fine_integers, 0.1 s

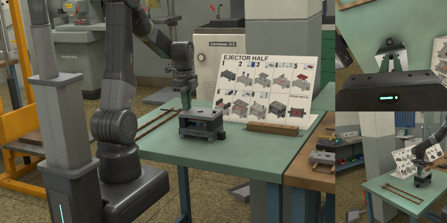R 460 -35 122, 0 0 -100, 100 -10 0, 12. Base. Camera -932 -913 652, 78 54 -31, 55 -83 -8
45976,-3461,12222,-23227,-21104,37,1190,0,0,0

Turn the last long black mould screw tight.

45920,-3472,12175,-27578,-15135,6,0,11,10,4
